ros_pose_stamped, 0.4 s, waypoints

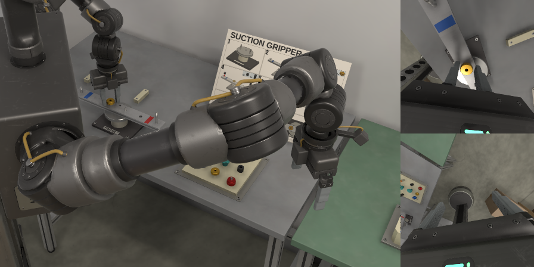R 574 -268 418, 0 0 -100, 0 -100 0, 110. L 256 506 92, 0 0 -100, 99 14 0, 34. Base. Camera 104 -1017 1311, 22 71 -67, 96 -26 3
right_pose: {position: {x: 0.5735, y: -0.2675, z: 0.4181}, orientation: {x: 1.000, y: 0.000, z: 0.000, w: 0.000}}
right_gripper: {position: 0.1100}
left_pose: {position: {x: 0.2562, y: 0.5064, z: 0.0924}, orientation: {x: -0.656, y: -0.755, z: 0.001, w: 0.001}}
left_gripper: {position: 0.0343}
base: {forward: 0.0000, left: 0.0000, turn_left: 0.000}

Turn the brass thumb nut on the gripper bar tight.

right_pose: {position: {x: 0.5737, y: -0.2676, z: 0.4180}, orientation: {x: 1.000, y: 0.000, z: 0.000, w: 0.000}}
left_pose: {position: {x: 0.2558, y: 0.5063, z: 0.0926}, orientation: {x: -0.218, y: -0.976, z: 0.002, w: 0.001}}
